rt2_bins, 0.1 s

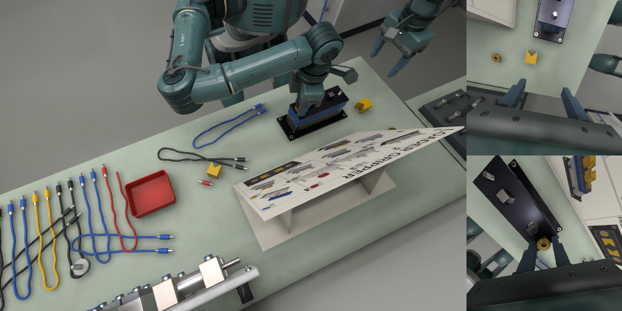R 395 -69 111, 0 1 -100, 92 -39 0, 30. L 383 195 147, 0 0 -100, -100 0 0, 71. Base. Camera 693 -380 667, -39 13 -91, 40 92 -4

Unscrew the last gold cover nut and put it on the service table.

0 128 128 128 128 128 108 163 128 128 128 128 128 128 91 128 128 128
